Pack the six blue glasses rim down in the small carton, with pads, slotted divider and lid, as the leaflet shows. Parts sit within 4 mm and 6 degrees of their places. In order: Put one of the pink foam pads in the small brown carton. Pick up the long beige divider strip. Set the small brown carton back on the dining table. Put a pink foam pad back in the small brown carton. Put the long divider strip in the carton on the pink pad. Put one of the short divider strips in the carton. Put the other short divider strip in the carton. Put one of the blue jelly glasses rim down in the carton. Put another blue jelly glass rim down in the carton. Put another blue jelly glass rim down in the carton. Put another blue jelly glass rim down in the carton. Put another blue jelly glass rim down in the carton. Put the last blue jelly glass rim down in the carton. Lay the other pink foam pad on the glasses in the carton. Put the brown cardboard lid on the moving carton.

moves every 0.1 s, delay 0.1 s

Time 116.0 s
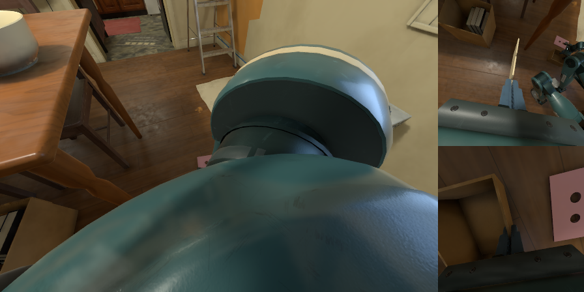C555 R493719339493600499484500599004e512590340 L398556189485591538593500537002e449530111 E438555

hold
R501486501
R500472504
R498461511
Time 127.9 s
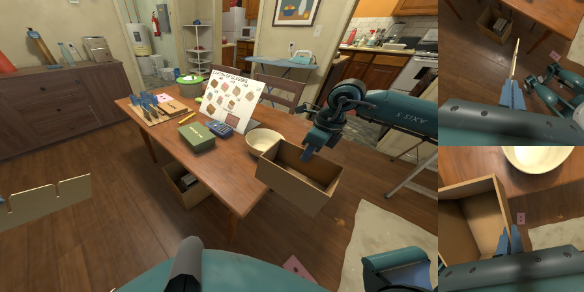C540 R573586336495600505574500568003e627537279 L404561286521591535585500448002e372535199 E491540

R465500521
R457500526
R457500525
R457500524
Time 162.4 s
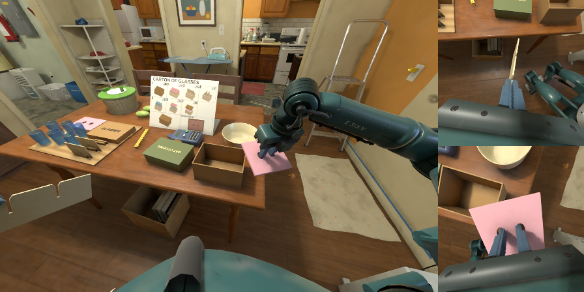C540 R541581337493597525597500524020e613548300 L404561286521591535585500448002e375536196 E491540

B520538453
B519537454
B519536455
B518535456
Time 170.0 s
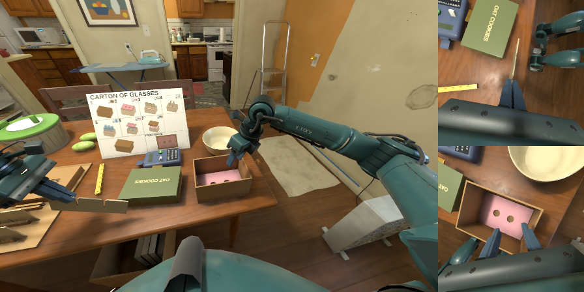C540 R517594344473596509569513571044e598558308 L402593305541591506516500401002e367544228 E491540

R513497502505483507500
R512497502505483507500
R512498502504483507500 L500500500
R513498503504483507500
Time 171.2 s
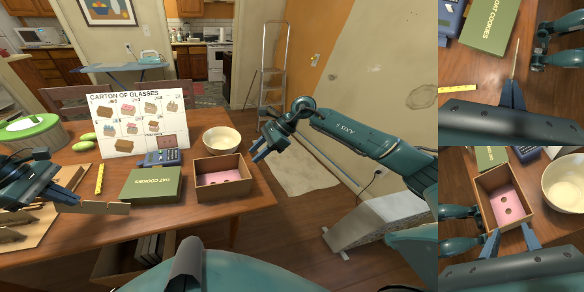C540 R534591346443582495497504600044e614559294 L402596306540591507517500401002e367544228 E491540

R506499501502492503500
R502500501501497501500
R501500500
hold
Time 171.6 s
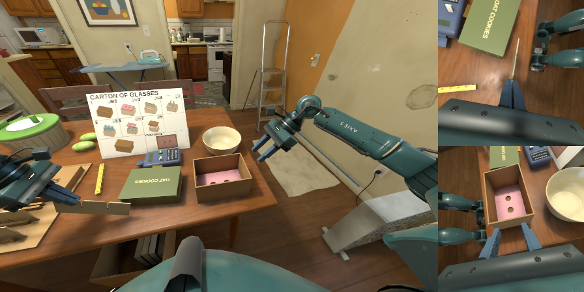C540 R537590346440579490483500599044e614560293 L402596306540591507517500401002e367544228 E491540

hold
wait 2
L500505500
L499509500
L497510500
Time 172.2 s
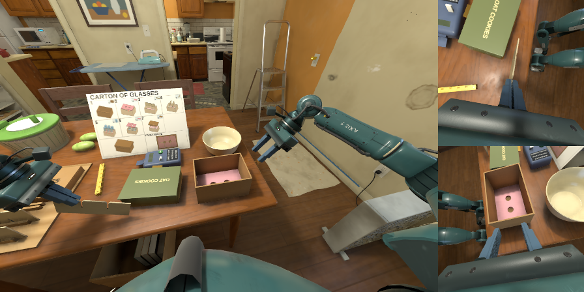C540 R537590346440579490483500599044e614560293 L402597306540591507517500401002e367544228 E491540

L495509499
L493510499
L490512498
L490513498
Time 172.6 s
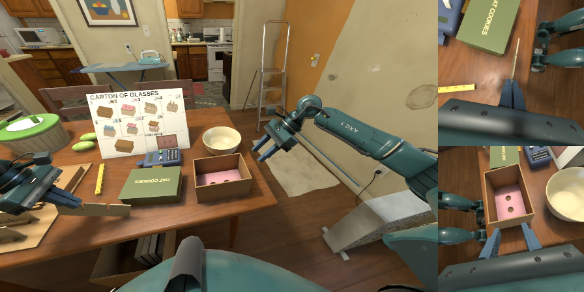C540 R537590346440579490483500599044e614560293 L401600306542590507516500401002e367545228 E491540

L490513498
L491513498
L491513498
L491514499
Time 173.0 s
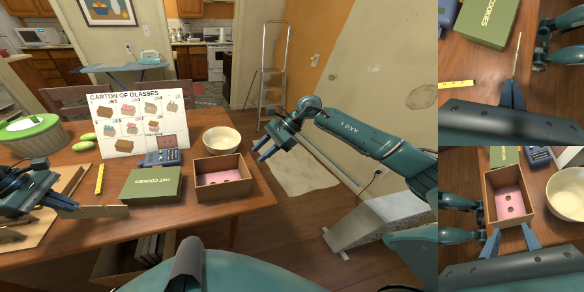C540 R537590346440579490483500599044e614560293 L397604305542590507516500401002e367545227 E491540

L492514499
L492513499
L493513498
L495509499
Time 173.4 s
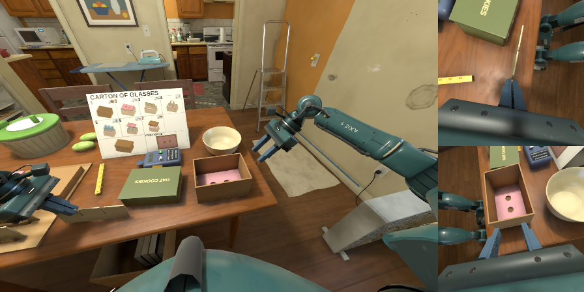C540 R537590346440579490483500599044e614560293 L394608304542590507516500401002e367545227 E491540

hold
hold
hold
L498503500
L498504500
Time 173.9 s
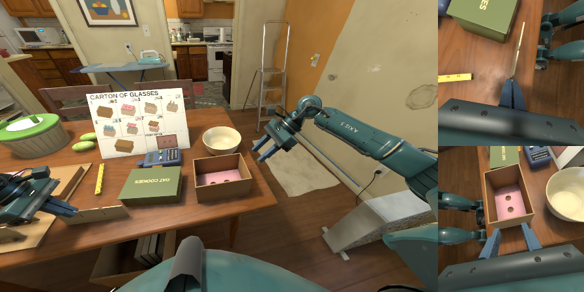C540 R537590346440579490483500599044e614560293 L393610304542590507516500401002e367546227 E491540

L498505500
L498505500
L499505500
L499505500
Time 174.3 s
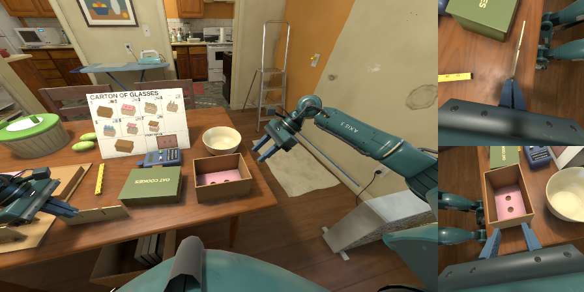C540 R537590346440579490483500599044e614560293 L392611304542591507516500401002e367546227 E491540

L499505500
L499505499
L499505499
hold
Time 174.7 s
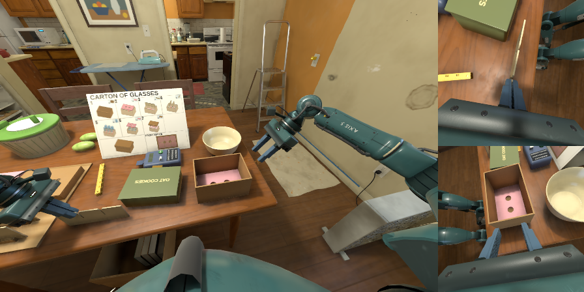C540 R537590346440579490483500599044e614560293 L392612304542591507516500401002e367546227 E491540

L498506500
L498507500
L500501500500500501500
hold
hold
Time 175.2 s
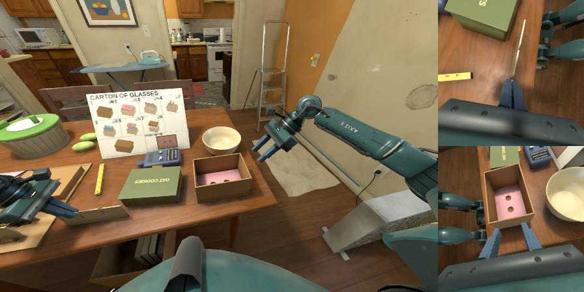C540 R537590346440579490483500599044e614560293 L392612304542591507516500401002e367546227 E491540

hold
hold
hold
L500479500499499502500
L500457500
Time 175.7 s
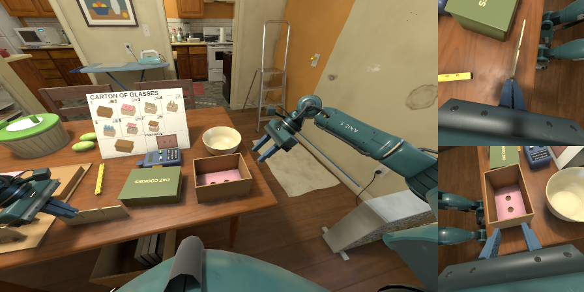C540 R537590346440579490483500599044e614560293 L392611304541591507516500401002e367546227 E491540

L500445500500499502500
L502447500
L511453505499501501500
L522462510499502500500
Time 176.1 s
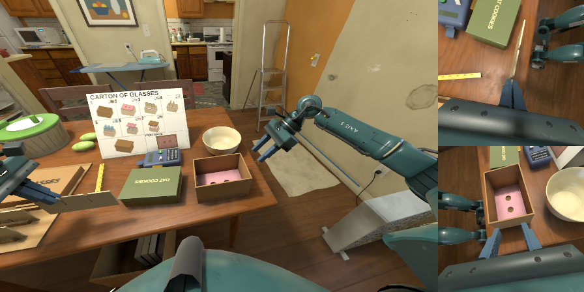C540 R537590346440579490483500599044e614560293 L393589304539592507518500402002e367543225 E491540

L535478516499503500500
L543492520500504499500
L548500522500504499500
L549501523500504499500e507506537
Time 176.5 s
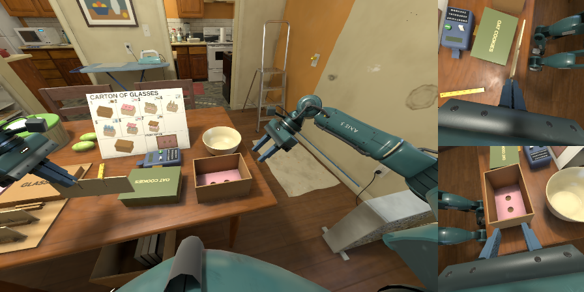C540 R537590346440579490483500599044e614560293 L409581311539592504513499401002e367545236 E491540

L549501522500504499500
L548500522501504499500
L548501522501504499500
L548501522500504499500
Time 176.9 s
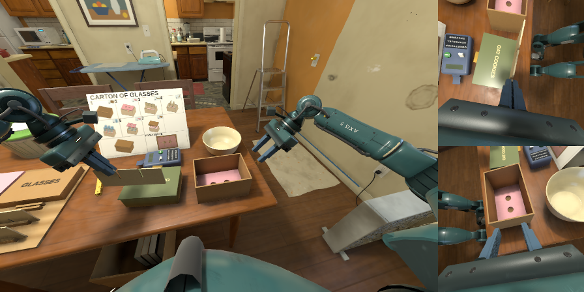C540 R537590346440579490483500599044e614560293 L430581321541591502507499400002e372548253 E491540

L548501522500504499500
L548501522500504499500
L548501522501505499500
L548500522501505499500
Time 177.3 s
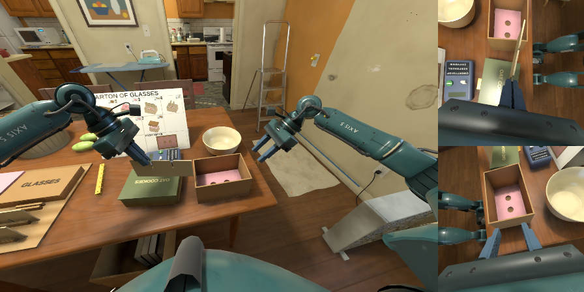C540 R537590346440579490483500599044e614560293 L453582331542591498499499400002e385551275 E491540

L549501520500504499500
L550502517500504499500
L551503515501504499500
L551504513501504499500
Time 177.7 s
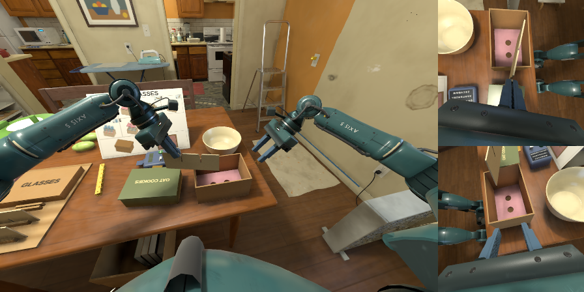C540 R537590346440579490483500599044e614560293 L472582338543590496493499400002e396551286 E491540

L551504511500504500500
L548504510500504500500
L533503507
L516501504501501499500
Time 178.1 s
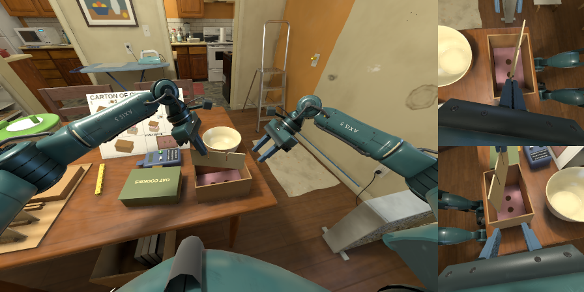C540 R537590346440579490483500599044e614560293 L493584342543590493487498401002e413551297 E491540

hold
L501500500
L501500500
hold
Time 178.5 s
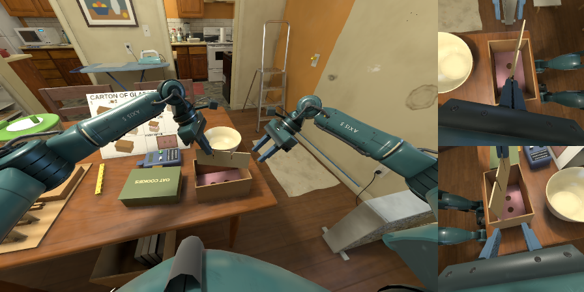C540 R537590346440579490483500599044e614560293 L495584343543590494487499401002e417551298 E491540

hold
hold
L498507500500499502500
L497514501500498503500
L497516500500498502500
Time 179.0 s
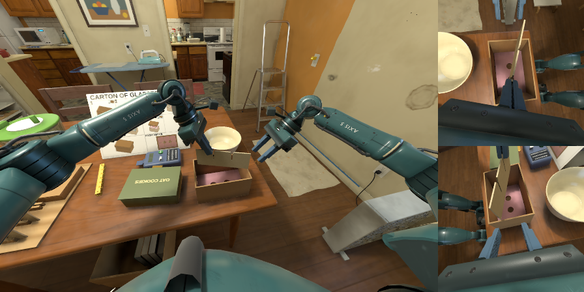C540 R537590346440579490483500599044e614560293 L495586343542591494488499401002e417552298 E491540

L498517500500498502500
L499522497500492503500
L499526495501485503500
L499528494501481502500
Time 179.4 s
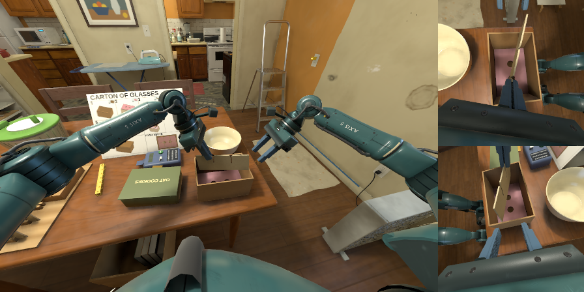C540 R537590346440579490483500599044e614560293 L494592343542590496493499400002e415555297 E491540

L500526494500481501500
L499529495500486501500
R497502500 L498540496498491502500
R481509498 L498547496
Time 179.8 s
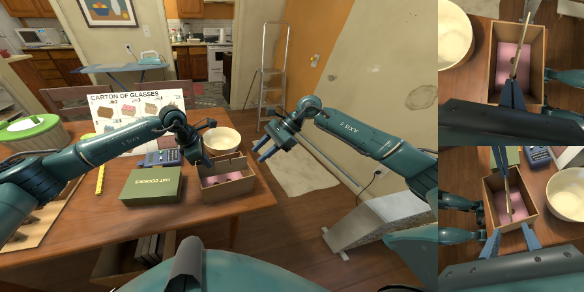C540 R537590347440579490483499599044e614560294 L495599342542590509515502401002e411559295 E491540

R464516496 L498544497
R457518494 L497534497
R460520495 L497530497497498503500
R472523497
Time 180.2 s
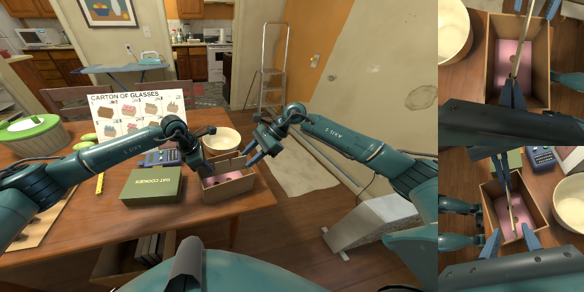C540 R525595345440579490483500599044e609564298 L495604342542590510519502402002e411561294 E491540

R484526499500500500476
R491527500
R492525500
R494516501
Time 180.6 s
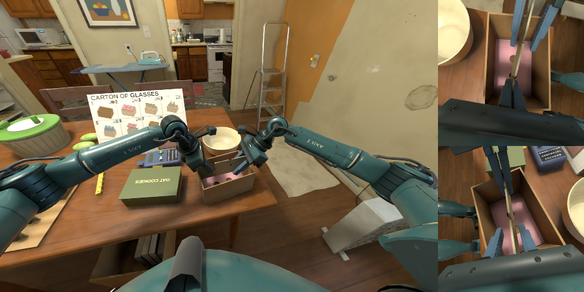C540 R516605343440579490483499599029e605569300 L495604341542590510518503402002e410562294 E491540

R497511501
hold
hold
R497502500 L498521498
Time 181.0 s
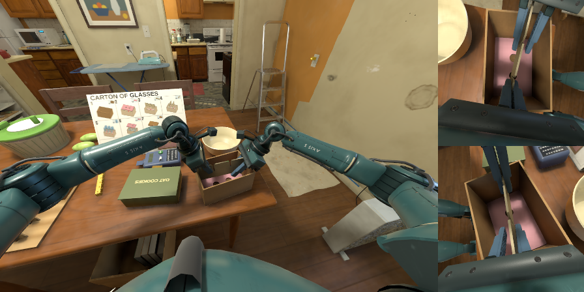C540 R515609343439579491483499599020e604570299 L494606341541591509518502402002e411562294 E491540

R499500500 L498518500
R499500500500500500500 L498516501
L498513502499499502500
L498510503
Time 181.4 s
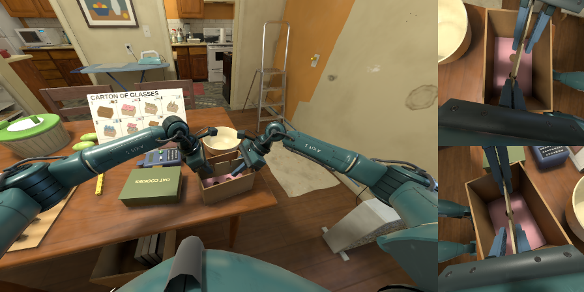C540 R515608343439579491483499599020e605570299 L495606341541591508518501402002e411562294 E491540

R499501501 L499508504
L499507504500498502500
hold
hold
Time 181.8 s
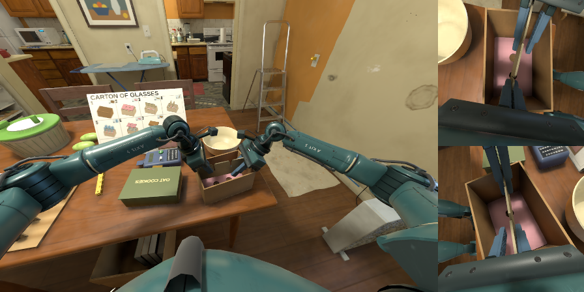C540 R515608343439579491483499599020e605570298 L495606341540591509518501402002e412561294 E491540

hold
L499507502
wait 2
R499503500 L499506501500499502500
R499505500 L498506501500499503500
R499506500 L498506501499498504500
R499506500 L498505501499498503500
